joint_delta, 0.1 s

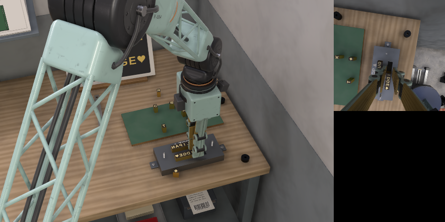R joints -8 36 102 -1 42 45, 784 104 60, -1 -1 -100, -59 -80 2, 21. Torso joints 17. Base. Camera 30 -366 1077, 57 43 -70, 59 -81 -1

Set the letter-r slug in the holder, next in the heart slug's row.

R485504468501528524505 B500500500
